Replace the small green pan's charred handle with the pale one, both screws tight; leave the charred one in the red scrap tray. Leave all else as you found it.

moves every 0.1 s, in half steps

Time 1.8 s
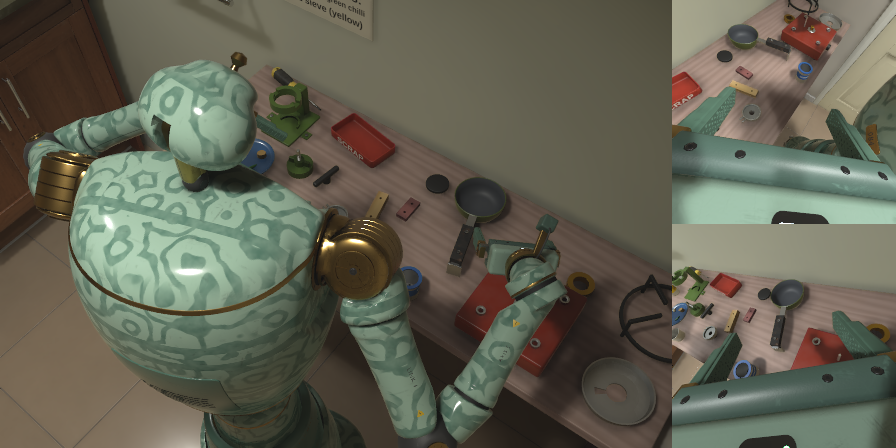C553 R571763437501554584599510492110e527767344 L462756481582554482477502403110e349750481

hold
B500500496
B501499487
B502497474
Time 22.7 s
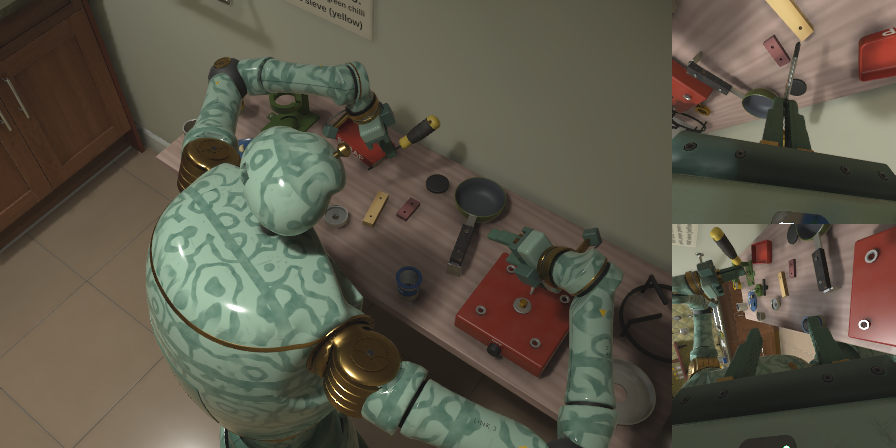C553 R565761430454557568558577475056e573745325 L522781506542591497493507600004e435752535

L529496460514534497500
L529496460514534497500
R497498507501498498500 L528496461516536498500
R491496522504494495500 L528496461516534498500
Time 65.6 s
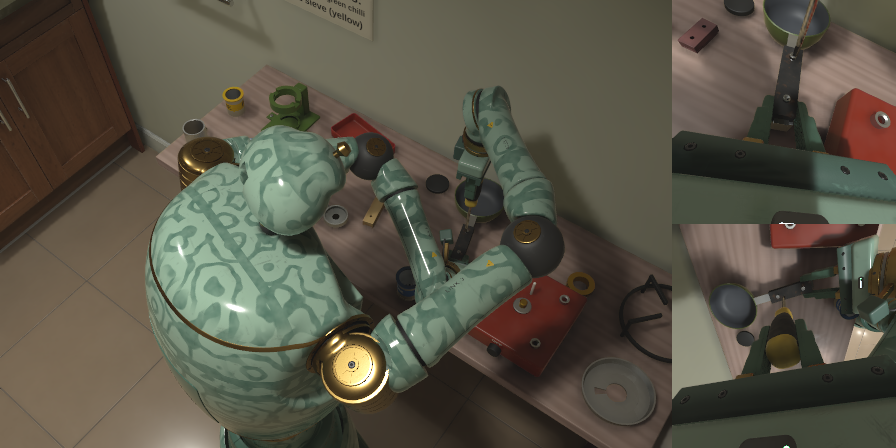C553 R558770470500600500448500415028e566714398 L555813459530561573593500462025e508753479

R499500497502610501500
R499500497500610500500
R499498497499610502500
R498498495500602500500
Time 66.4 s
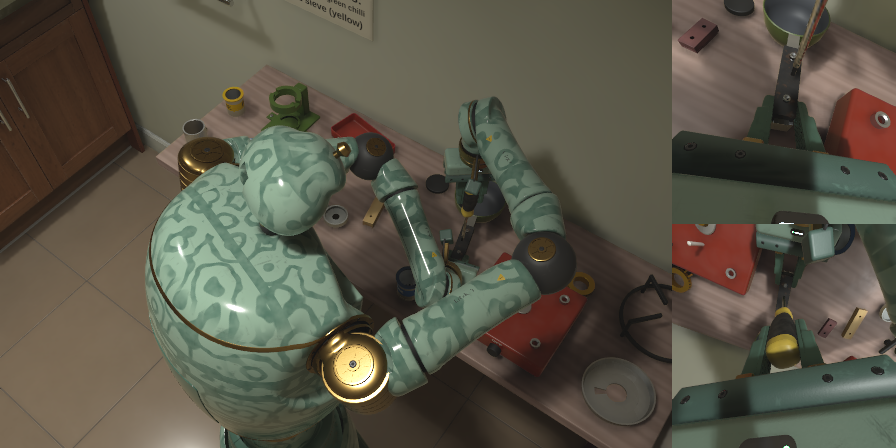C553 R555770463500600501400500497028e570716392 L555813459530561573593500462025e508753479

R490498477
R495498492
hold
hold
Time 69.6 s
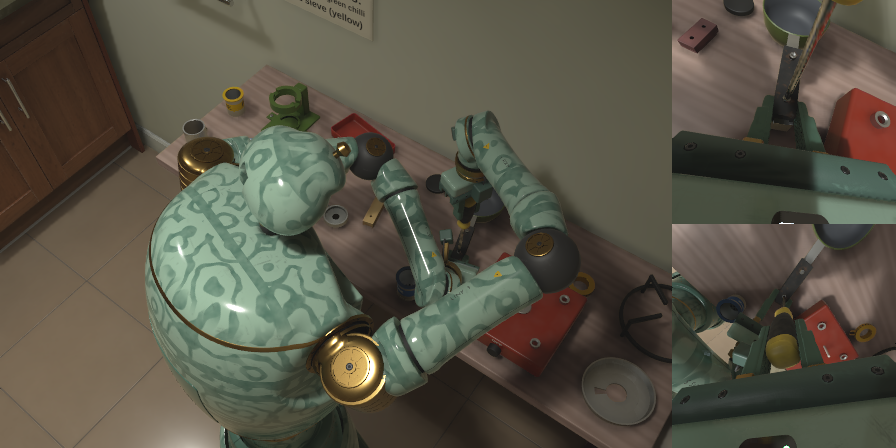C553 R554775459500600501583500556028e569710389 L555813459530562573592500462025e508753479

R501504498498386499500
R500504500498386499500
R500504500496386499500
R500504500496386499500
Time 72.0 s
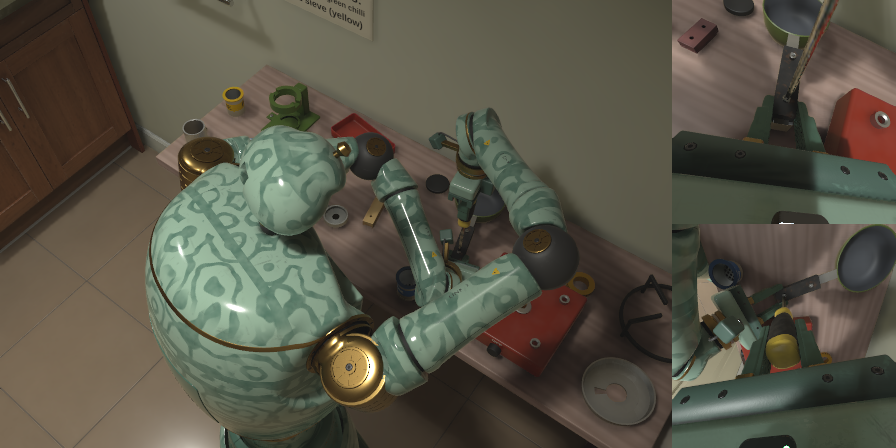C553 R554773459500600499557500582028e568708389 L555813459530562573592500462025e508753479

R498498499502614501500
R498498499502614501500
R498500499502614501500
R498500499502614501500
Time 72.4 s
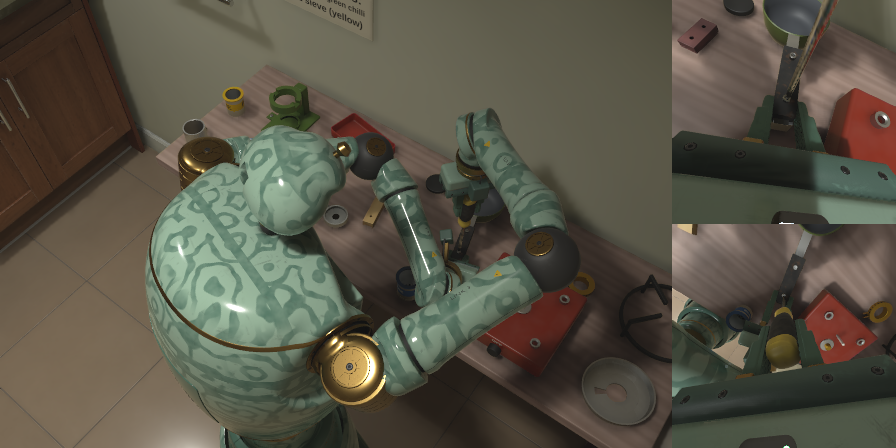C553 R554773459500600500599500514028e569709389 L555813459530562573592500462025e508753479

R496498499499614502500
R498498499499616502500
R498498499500616500500
R498498499502614501500
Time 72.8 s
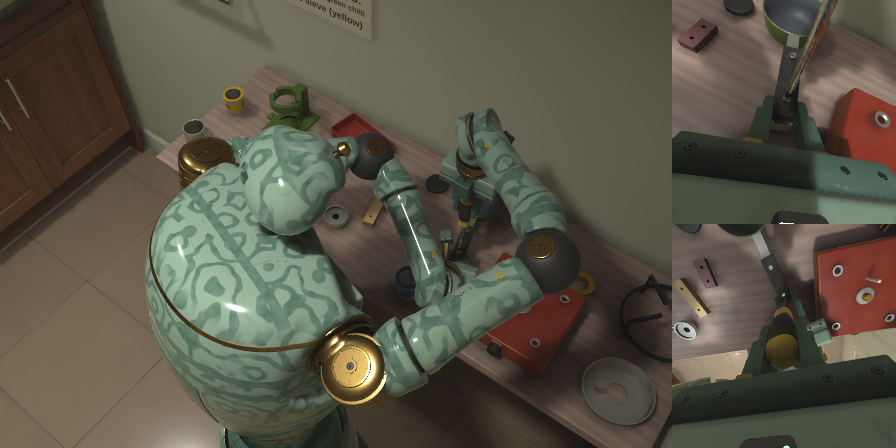C553 R554773459500600500577500436028e570711389 L555813459530562573592500462025e508753479

R497498501502614501500
R499500502500616500500e500502500
R499500502500616500500
R497498501500614500500
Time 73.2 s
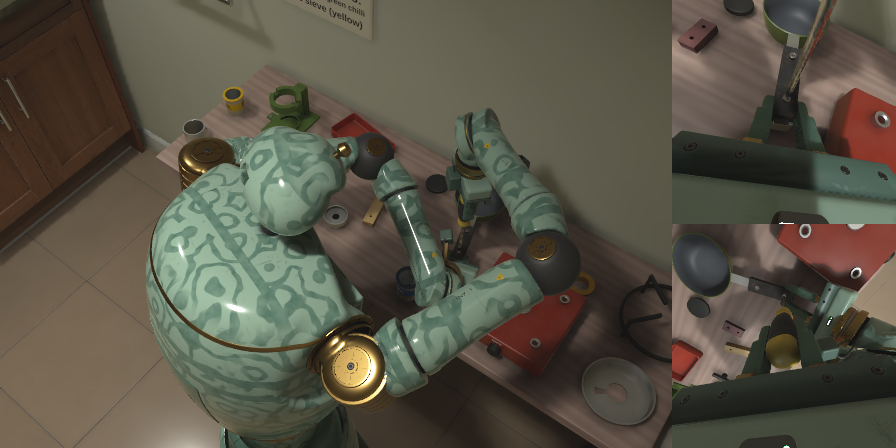C553 R554773460500600500504500400028e570712389 L555813459530562573592500462025e508753479

R498498499500610500500
R500502500502584501500
R500506500502554501500
R498508499500528500500
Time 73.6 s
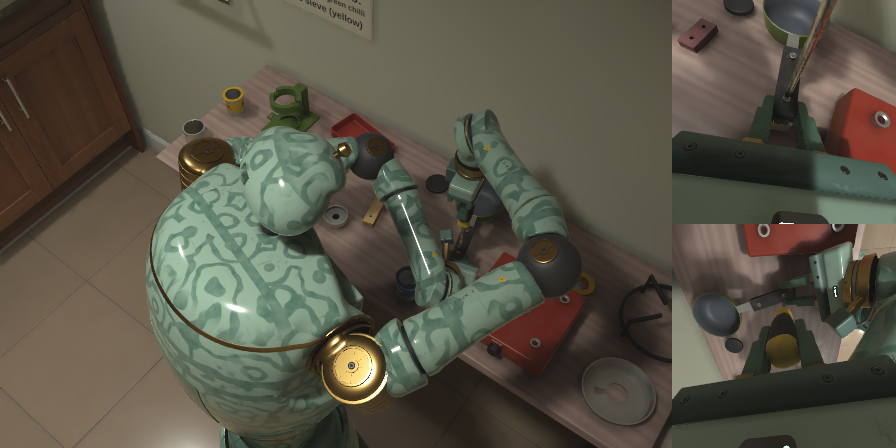C553 R554774460500600501452501412028e571713389 L555813459530562573592500462025e508753479

R498508499500502500500
R498504499500458500500
R501504498500416500500
R501504498498394499500
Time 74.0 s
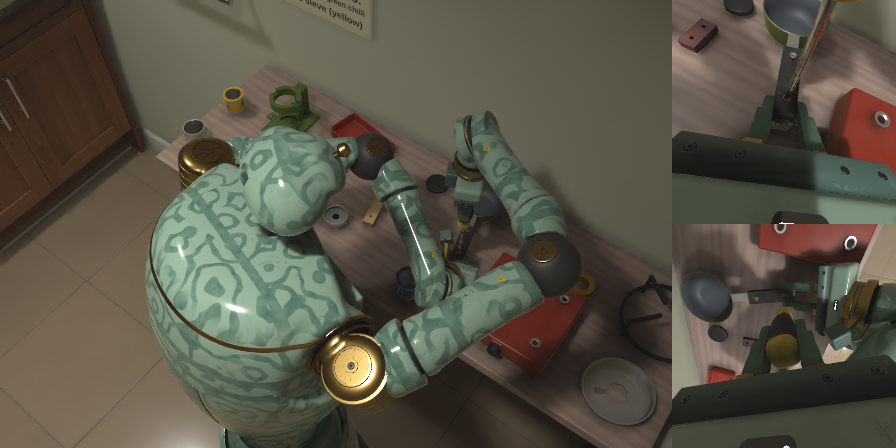C553 R554775459500600501487501401028e570713389 L555813459530562573592500462025e508753479

R498504499498390499500
R498504499498388499500
R499504497498388499500
R501504498499390502500
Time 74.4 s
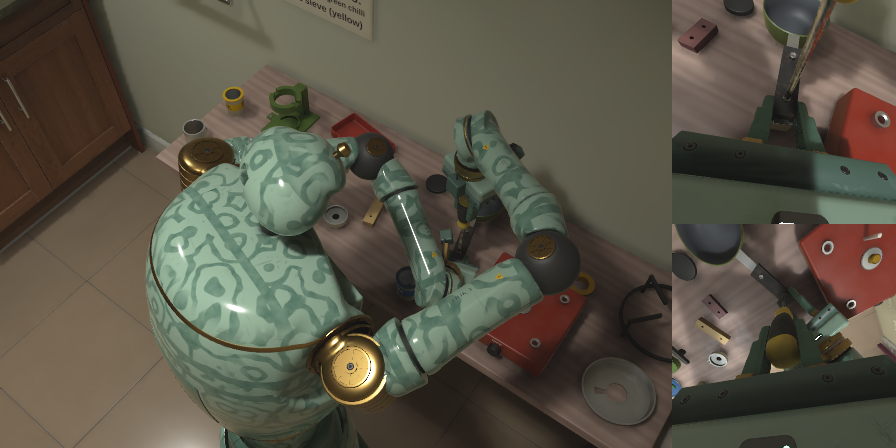C553 R554775459500600501561500421028e570711389 L555813459530562573592500462025e508753479

R501504498497390501500
R501504498498390499500
R499504497498388499500
R501504498498388499500
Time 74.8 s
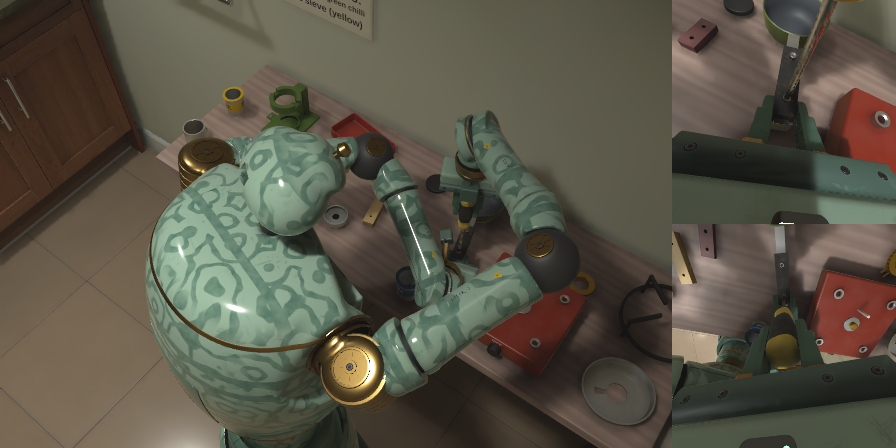C553 R554774459500600500599500488028e569710389 L555813459530562573592500462025e508753479

R501504498498390499500
R501504498498388499500
R500504500498390499500
R500504500498390499500
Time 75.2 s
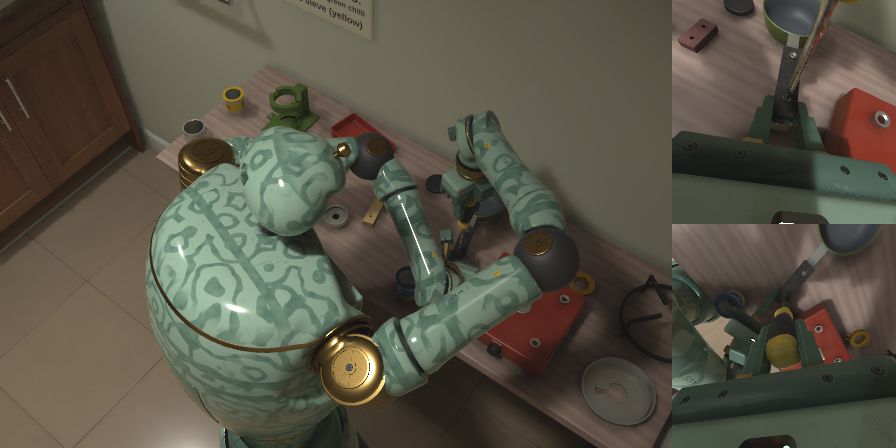C553 R554774459500600500579500562028e569709389 L555813459530562573592500462025e508753479

R500504500498390499500
R500504500498388499500
R500504500498388499500
R500504500498390499500
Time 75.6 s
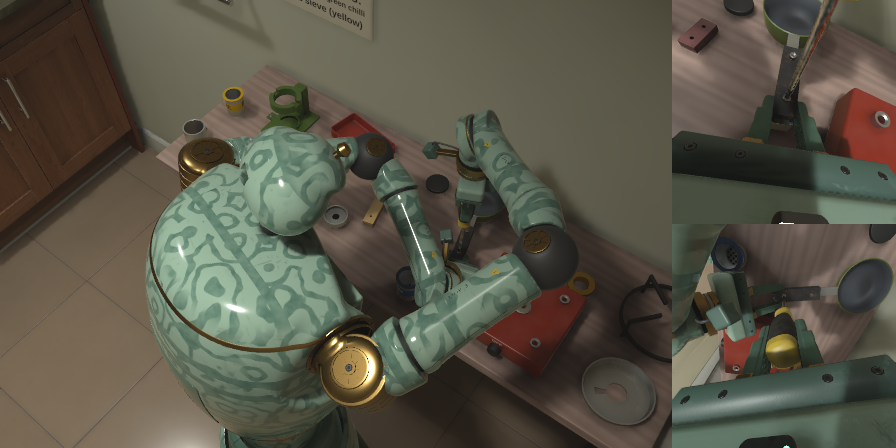C553 R554774459500600500512500599028e568708389 L555813459530562573592500462025e508753479

R500504500498390499500
R498504499498388499500
R498504499498388499500
R498504499498388499500
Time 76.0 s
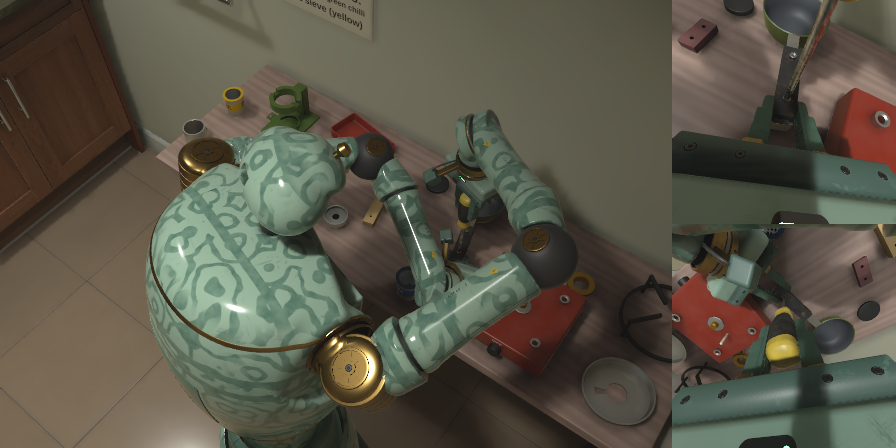C553 R554774460500600500438500578028e568707389 L555813459530562573592500462025e508753479

R498504499498396499500
R498504499498434499500
R498504499498472499500
hold
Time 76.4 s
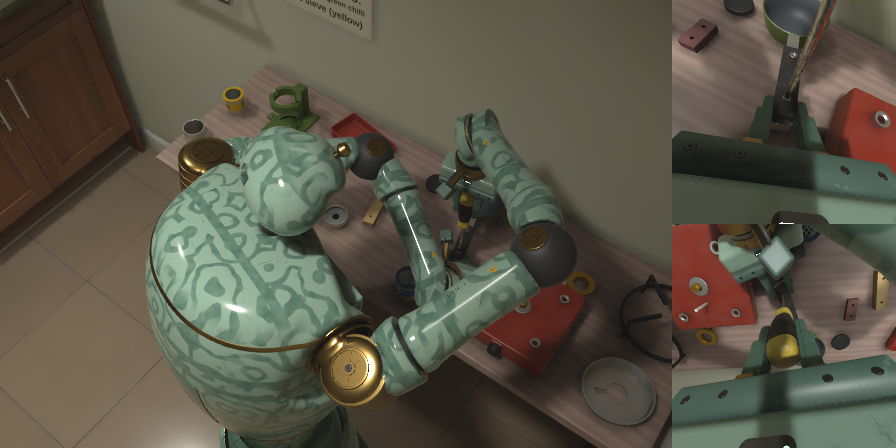C553 R554774460500600500412500548028e568707389 L555813459530562573592500462025e508753479

hold
R501496498500500500500
R501490498500508500500
R501490498500546500500
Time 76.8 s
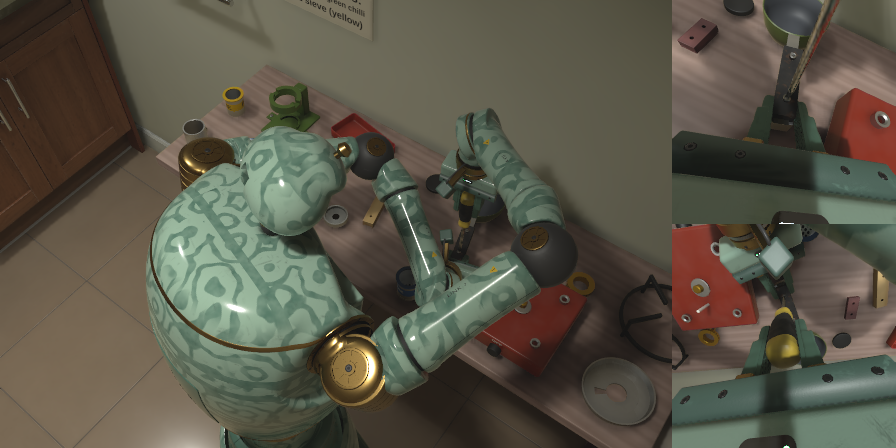C553 R554773460500600500415500553028e568707389 L555813459530561573592500462025e508753479

R498494499500588500500
R498498499500608500500
R500498500502614501500
R501498498502614501500
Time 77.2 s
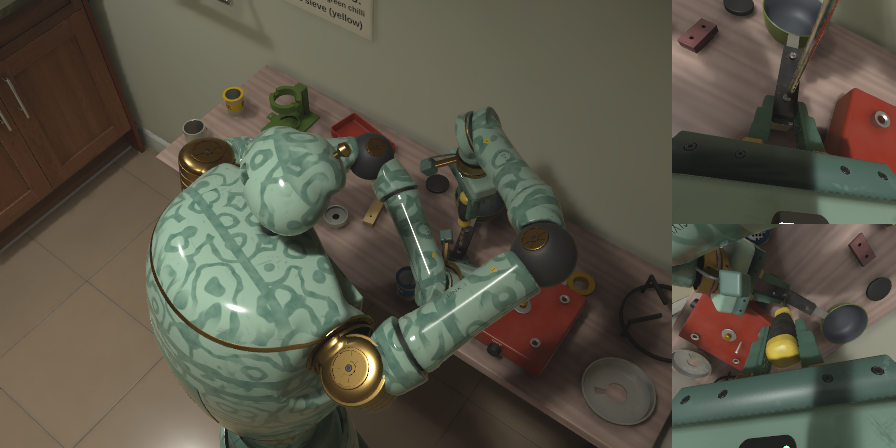C553 R554773460500600500477500597028e568707389 L555813459530562573592500462025e508753479

R499498497502616501500
R499500497502616501500
R498500499502614501500
R498500499501614503500
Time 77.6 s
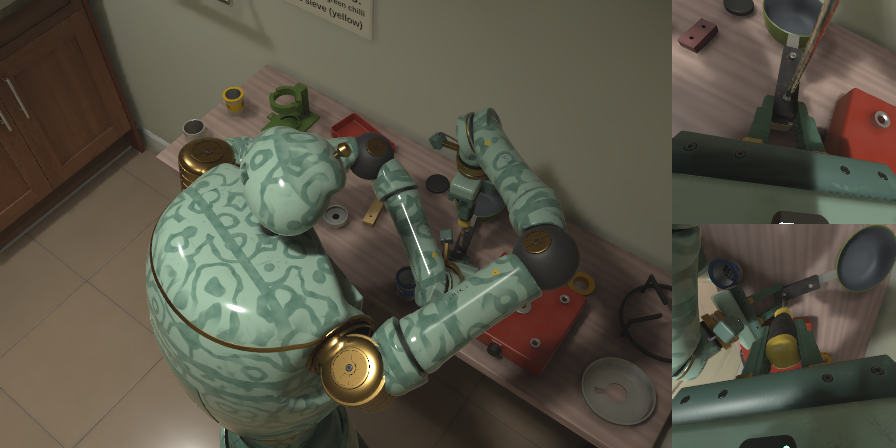C553 R554773459500600500557500582028e568708389 L555813459530562573592500462025e508753479

R498498499499614502500
R498498499500614500500
R496498499500614500500
R496498499502616501500
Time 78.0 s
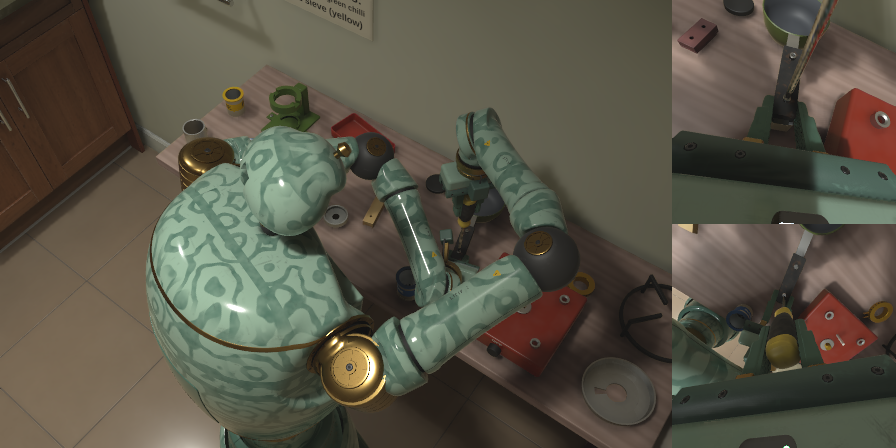C553 R554773459499600500599501514028e569709389 L555813459530562573592500462025e508753479

R498498499502616501500
R498500499500616500500e501500498
R498500499500614500500
R497498501500614500500
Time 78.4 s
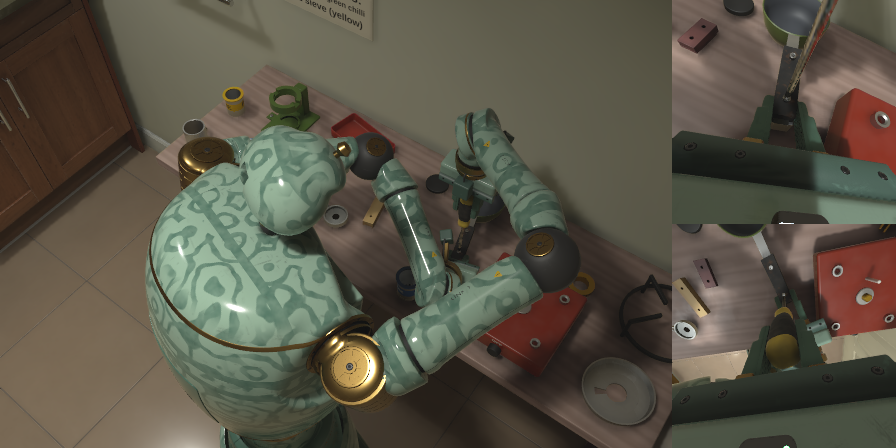C553 R554773459500600500577500436028e569709388 L555813459530561573592500462025e508753479

R498500499500616500500
R499498502502616501500
R499498502502614501500
R500498500502614501500
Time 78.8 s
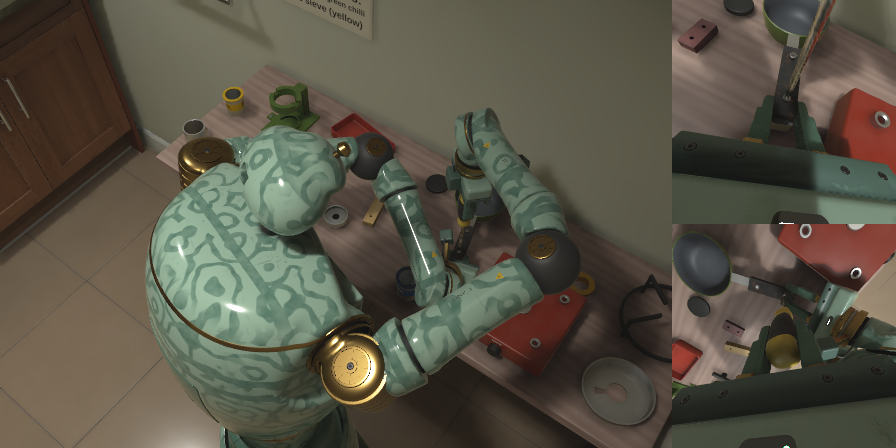C553 R554773460500600501504501400028e570711389 L555813459530562573592500462025e508753479

R500500500499610502500
R498502499499586502500
R497506501500556500500
R498508499500528500500
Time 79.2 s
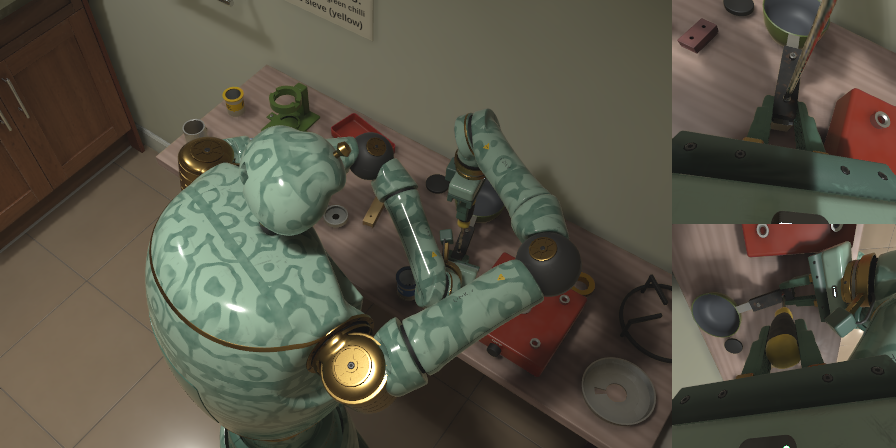C553 R554774460500600500451500413028e570713389 L555813459530562573592500462025e508753479

R500508500500502500500
R498504499500456500500
R498504499500416500500
R499504497500394500500
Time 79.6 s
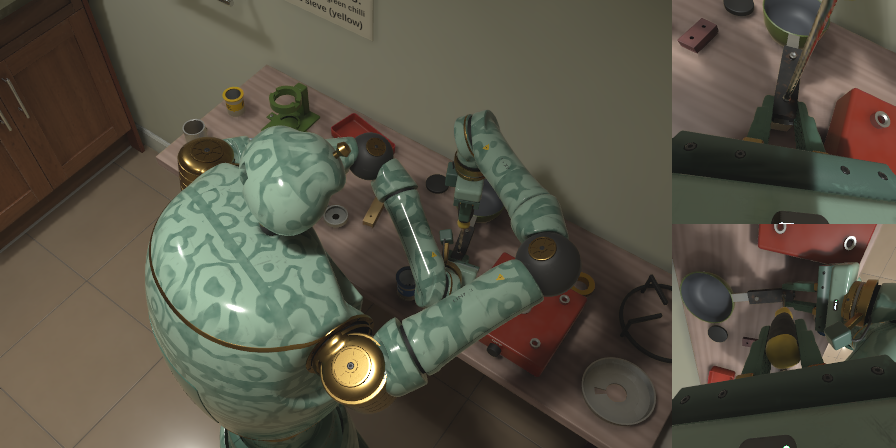C553 R554774460500600500487500401028e570712389 L555813459530562573592500462025e508753479

R499504497498390499500
R499504497498388499500
R498504499498390499500
R501504498497390501500
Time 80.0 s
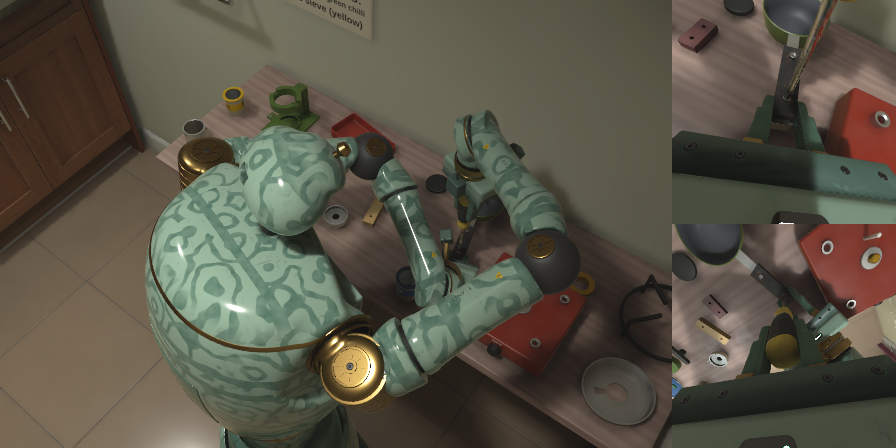C553 R554774459500600500561500421028e570711389 L555813459530561573592500462025e508753479

R501504498497388501500
R499504497500388500500
R499504497498388499500
R501504498498390499500
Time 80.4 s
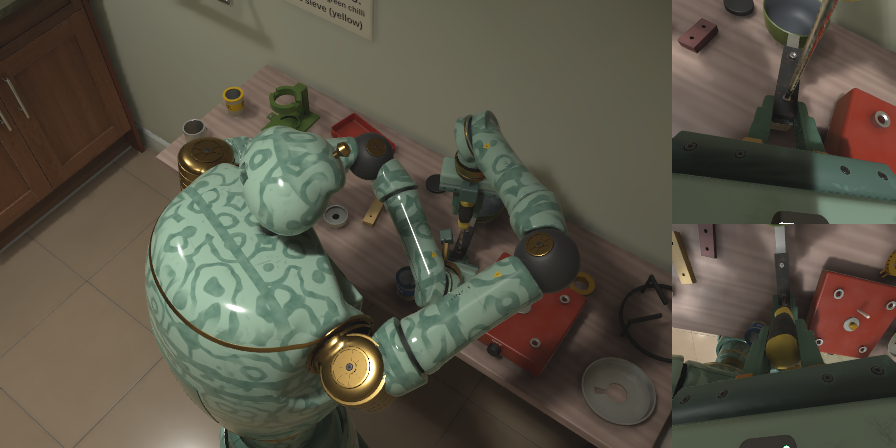C553 R554774459500600500599500488028e569709388 L555813459530562573592500462025e508753479

R500504500497390501500
R501504498497388501500
R500504500498390499500
R500504500498390499500
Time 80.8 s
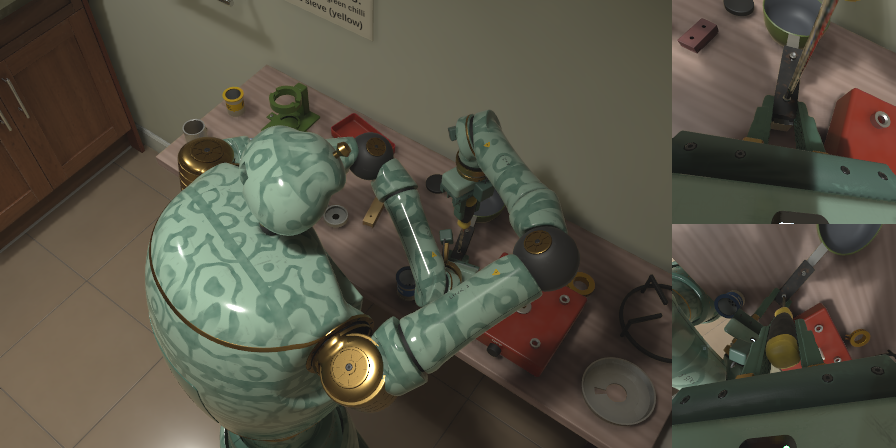C553 R554774459500600500579500561028e569708389 L555813459530561573592500462025e508753479

R500504500498388499500
R500504500498388499500
R500504500498390499500
R500504500498390499500
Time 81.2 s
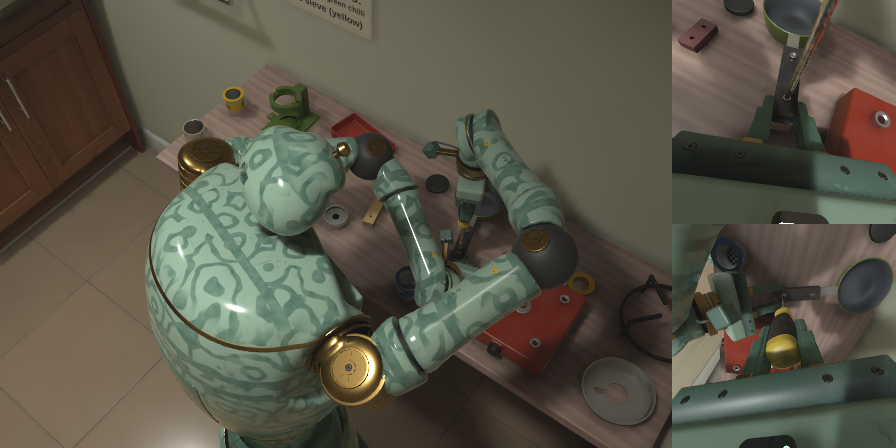C553 R554774460500600500512500599028e568708389 L555813459530562573592500462025e508753479

R498504499498388499500
R498504499498388499500
R498504499498390499500
R500504500498390499500
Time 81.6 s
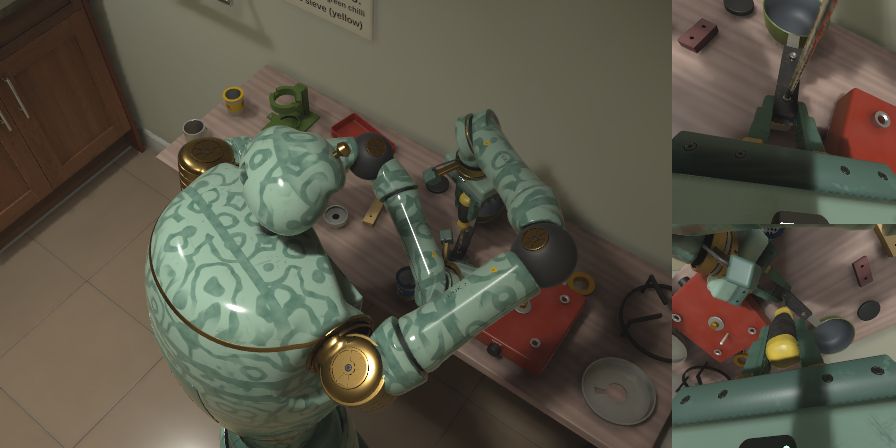C553 R554774460500600500438500578028e568707389 L555813459530562573592500462025e508753479

R498504499498396499500
R498504499498432499500
hold
hold
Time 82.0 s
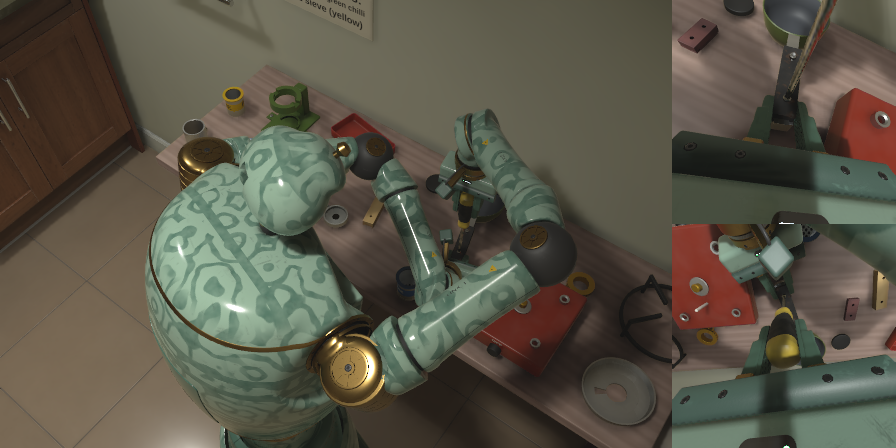C553 R554774460500600500413500549028e567707389 L555813459530562573592500462025e508753479

hold
R501496498
R501490498500506500500
R501490498500544500500
R498494499500588500500
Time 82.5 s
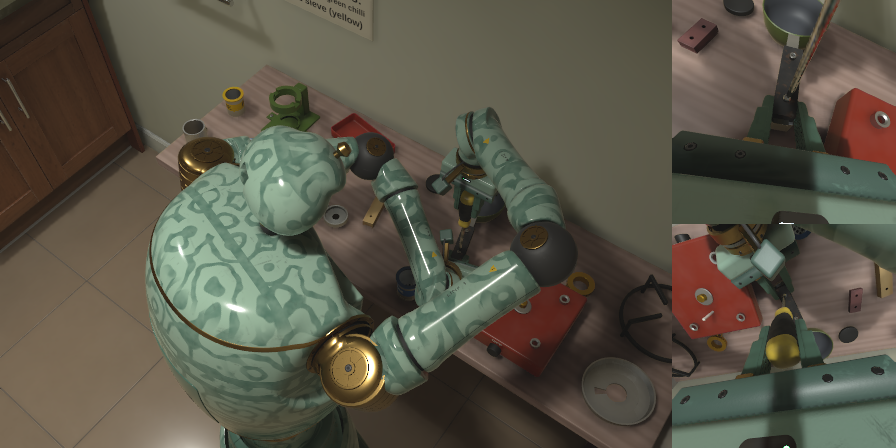C553 R554773460500600500425500566028e567706389 L555813459530561573592500462025e508753479

R498498499500610500500
R501498498502612501500
R501498498502614501500
R499498497502614501500
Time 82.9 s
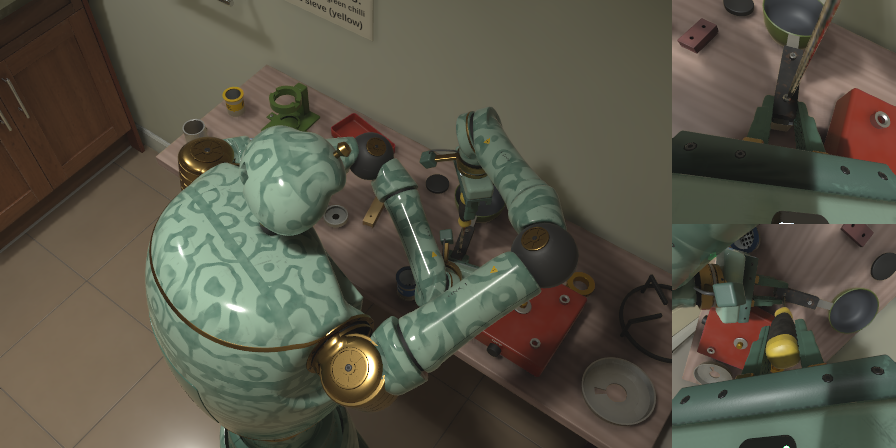C553 R555773459500600500498500600028e568707389 L555813459530561573592500462025e508753479

R498500499502614501500
R498500499502616501500
R498498499502616501500
R499498497500614500500
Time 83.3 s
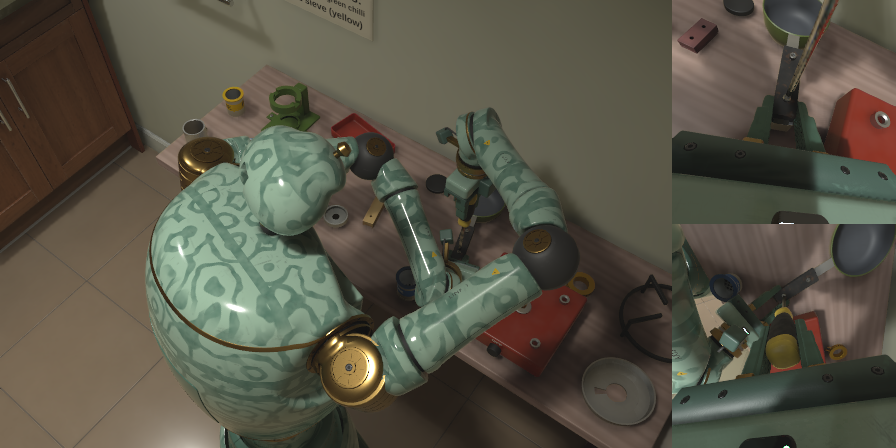C553 R554773459500600500573500569028e568707389 L555813459530562573592500462025e508753479

R499498497499614502500e500500500
R498498499502614501500
R497498501502616501500
R496500499502614501500
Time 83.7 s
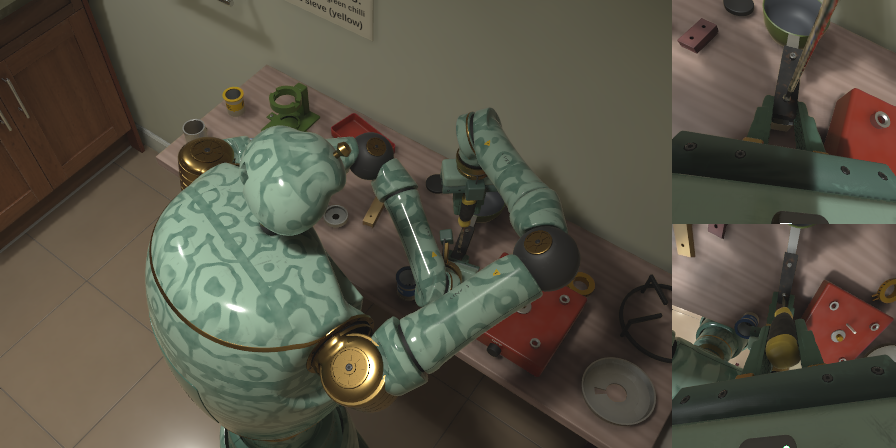C553 R554773459500600500600500492028e569708388 L555813459530562573592500462025e508753479

R498500499500614500500
R498498499500614500500
R497498501500616500500
R497498501502614501500
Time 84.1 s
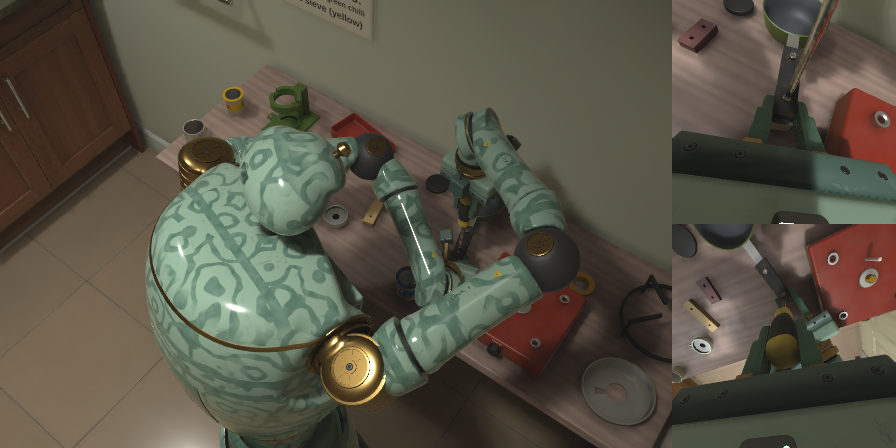C553 R554773459500600500561500421028e569709388 L555813459530562573592500462025e508753479

R497500501502614501500
R500500500502614501500e500500500
R500498500499616502500
R499498502499610502500
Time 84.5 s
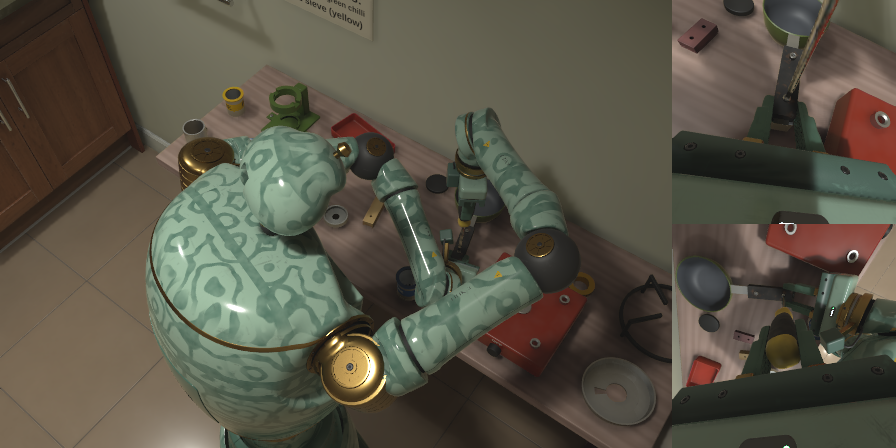C553 R554773459500600500483500401028e569710389 L555813459530562573592500462025e508753479

R499502502500584500500
R498506499500554500500
R498508499500528500500
R498508499500502500500
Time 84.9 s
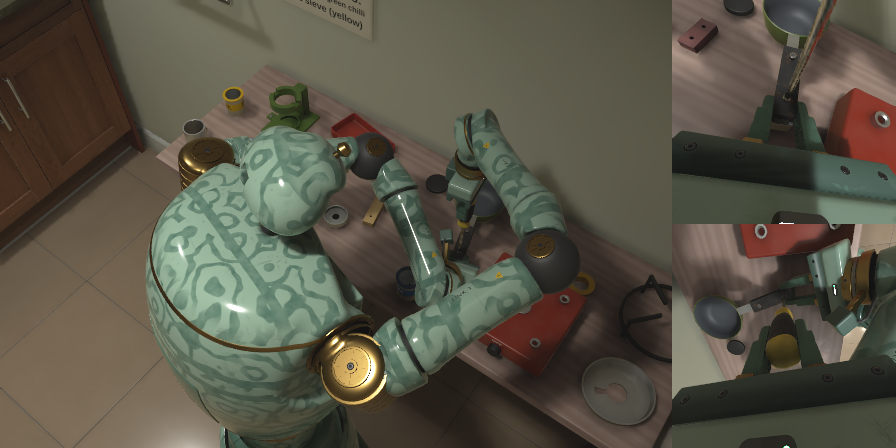C553 R554774460500600500450500413028e570711389 L555813459530562573592500462025e508753479

R498506499500456500500
R499504497500416500500
R499504497500396500500
R499504497498390499500
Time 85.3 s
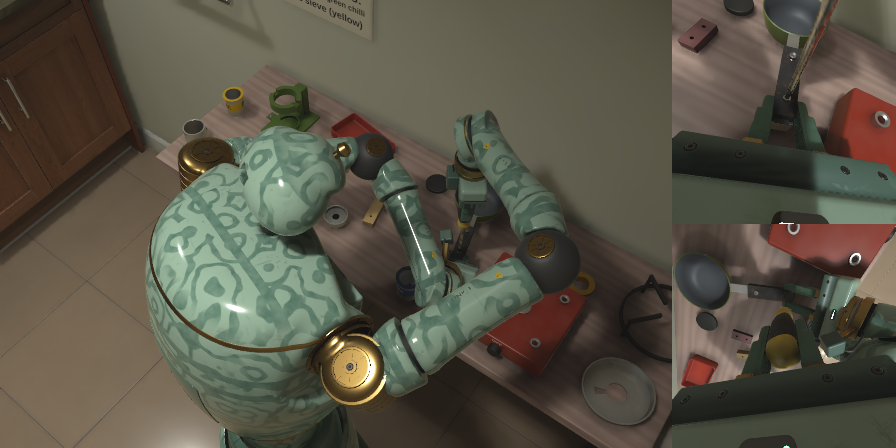C553 R554774459500600501506501400028e569710389 L555813459530561573592500462025e508753479

R498504499498388499500
R501504498498388499500
R501504498497388501500
R501504498497390501500
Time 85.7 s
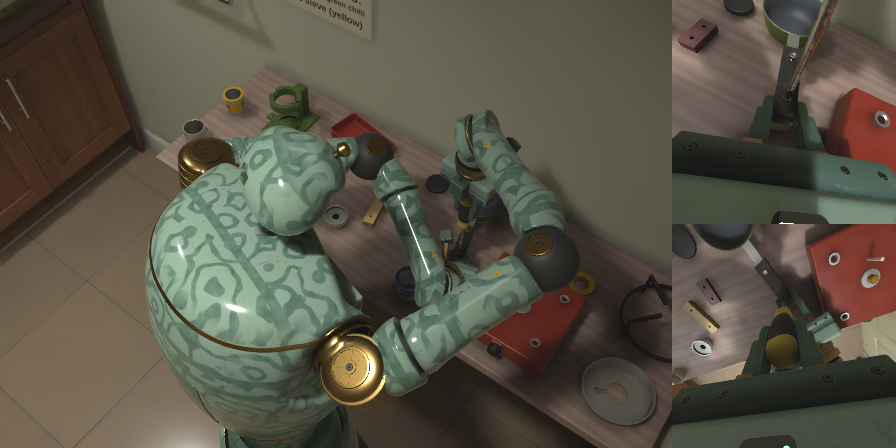C553 R554774459500600500576500435028e569709389 L555813459530561573592500462025e508753479

R499504497498390499500
R499504497498390499500
R501504498498390499500
R501504498497390501500
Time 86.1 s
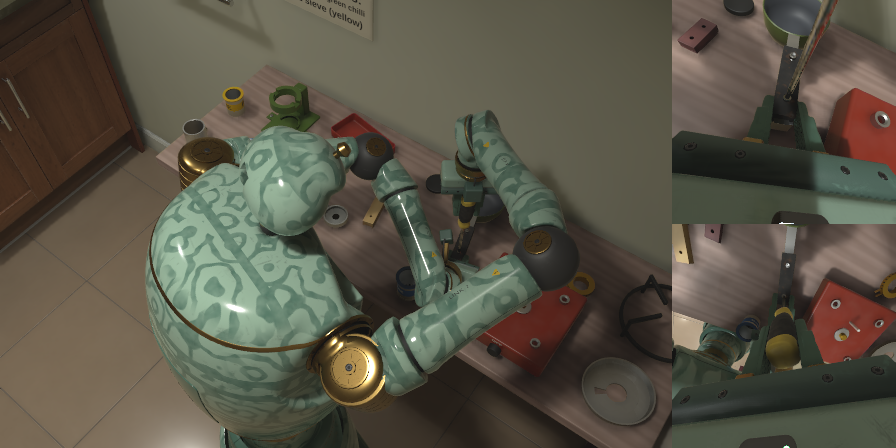C553 R554774459500600500600500508028e569708389 L555813459530562573592500462025e508753479

R501504498497388501500
R501504498498390499500
R500504500498390499500
R500504500498390499500
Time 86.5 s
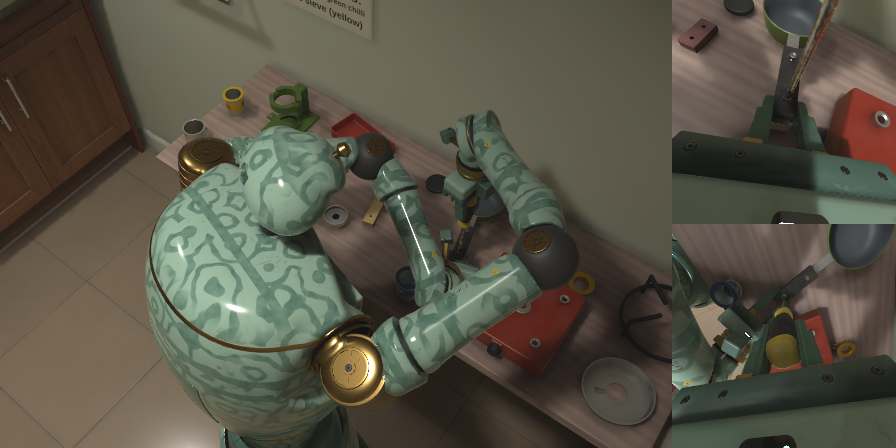C553 R554774459500600500565500576028e568708389 L555813459530562573592500462025e508753479

R500504500498388499500
R500504500498388499500
R500504500498390499500
R498504499498390499500
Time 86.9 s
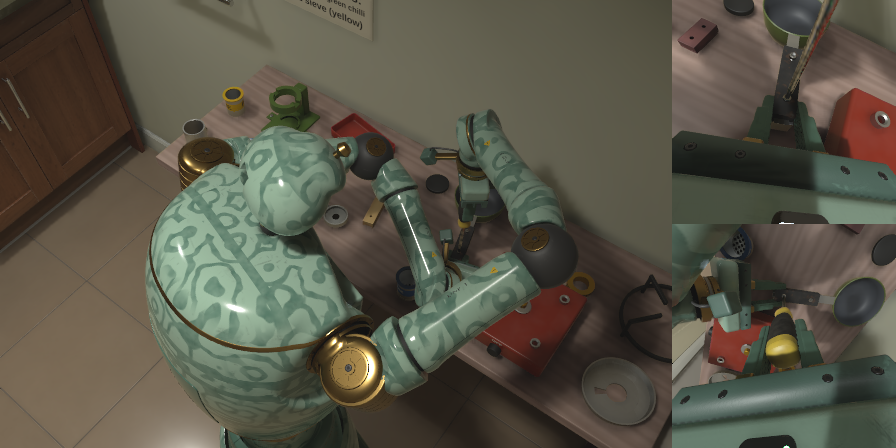C553 R554774460500600500492500600028e568707389 L555813459530562573592500462025e508753479

R498504499498390499500
R498504499498388499500
R498504499498388499500
R498504499498396499500
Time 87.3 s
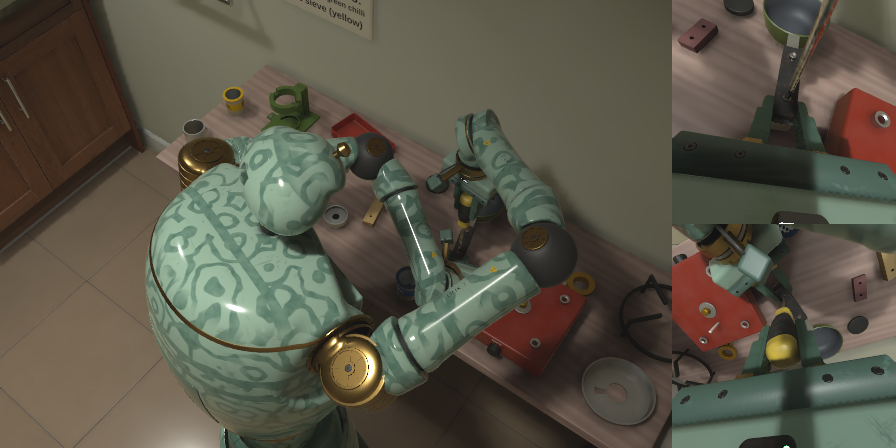C553 R554774460500600500424500565028e568706389 L555813459530562573592500462025e508753479

R498504499498432499500
hold
hold
hold
R500496500
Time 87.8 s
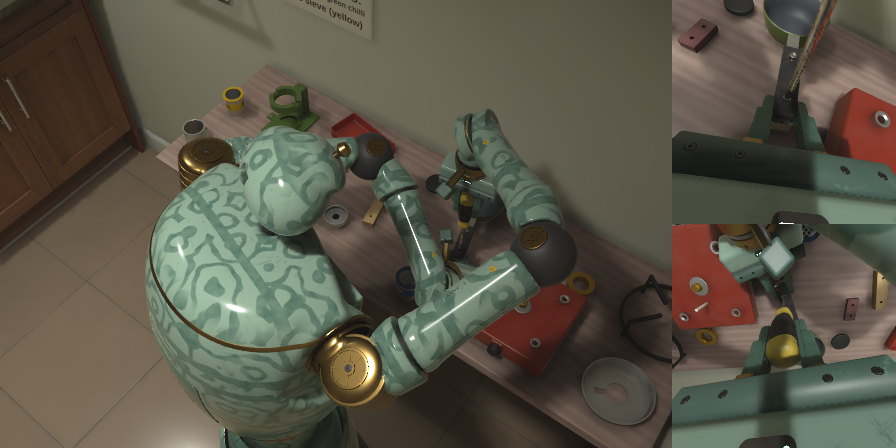C553 R554774460500600500413500549028e567706389 L555813459530561573592500462025e508753479

R500490500500506500500
R501490498500544500500
R501494498500588500500
R501498498500610500500
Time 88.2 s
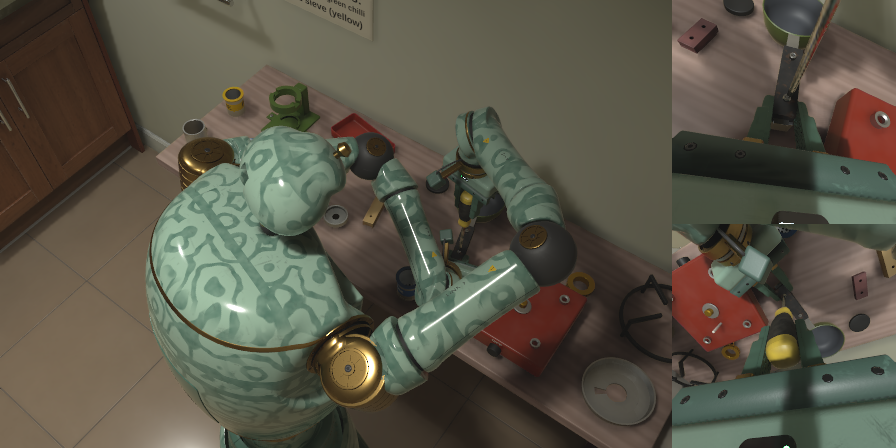C553 R554773460500600500440501580028e567706389 L555813459530562573592500462025e508753479

R498498499502614501500
R499498497502614501500
R499498497502614501500
R499500497502614501500
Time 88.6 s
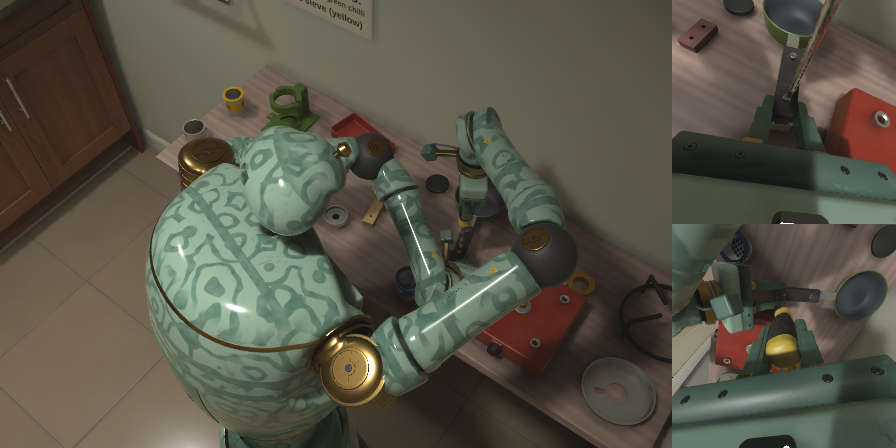C553 R554773459500600500518500598028e568706389 L555813459530562573592500462025e508753479

R498500499502614501500
R498498499501616503500
R498498499501616503500e497494501
R498498499500614500500
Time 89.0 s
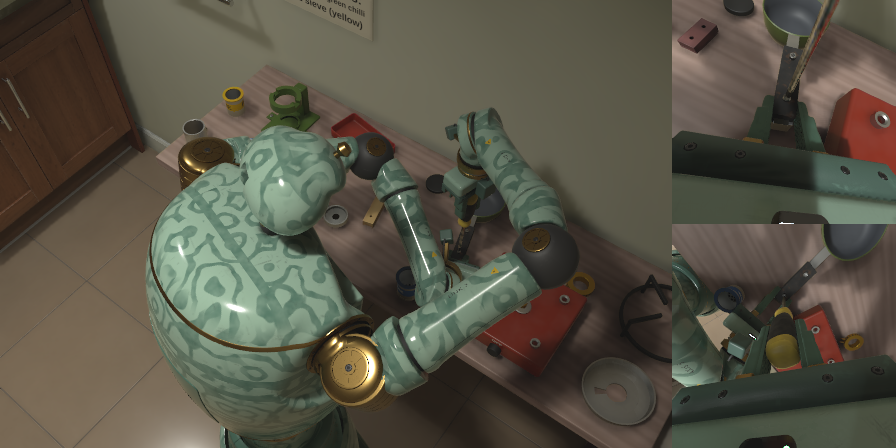C553 R554773459499600500585501552028e568707388 L555813459530562573592500462025e508753479

R498498499500614500500
R498500499500614500500
R498500499502614501500
R496498499502614501500
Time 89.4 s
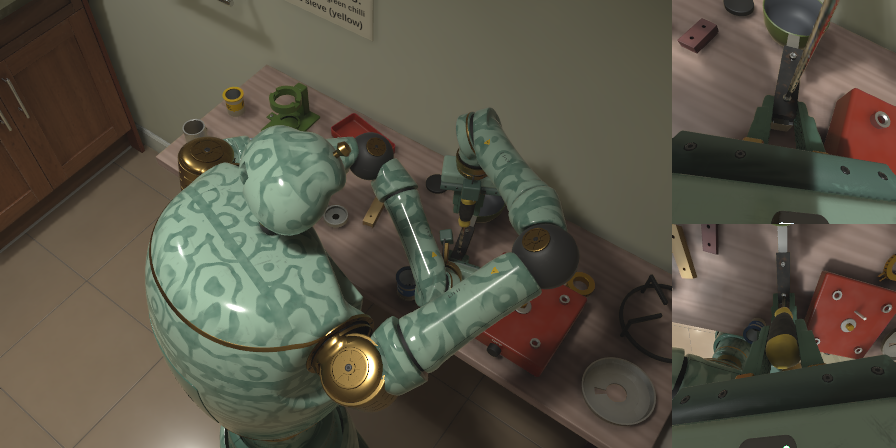C553 R554773459500600500596500473028e568707388 L555813459530561573592500462025e508753479

R498498499500616500500
R497498501500616500500
R497500501500614500500
R498500499502614501500
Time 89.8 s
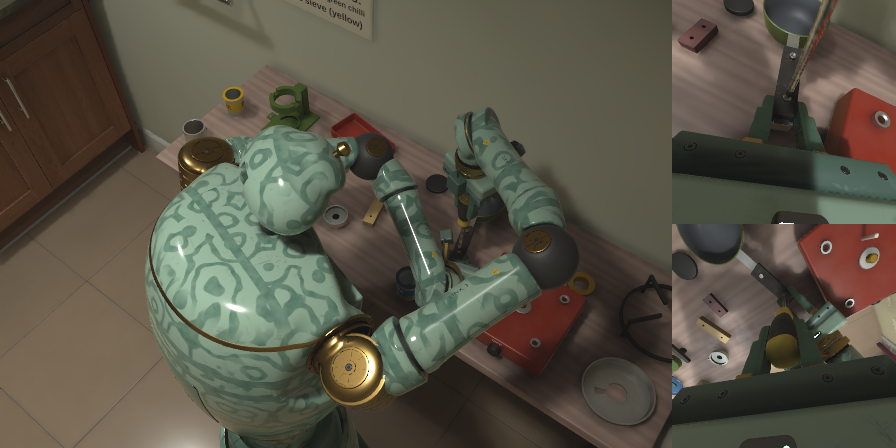C553 R554773459500600500544500410028e568707389 L555813459530561573592500462025e508753479

R500498500502614501500
R499498502502614501500
R499498502499610502500
R499502502499586502500
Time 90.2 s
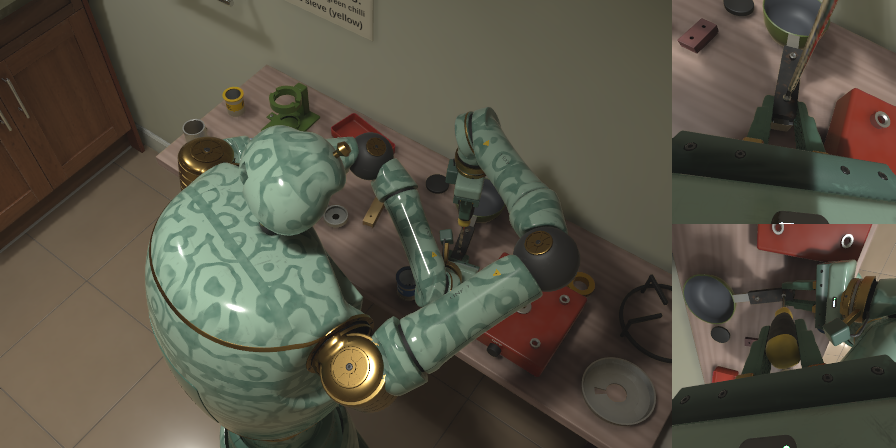C553 R554773460500600500466500406028e569709389 L555813459530562573592500462025e508753479

R500506500500556500500
R498508499500526500500
R498508499500502500500
R499504497500458500500
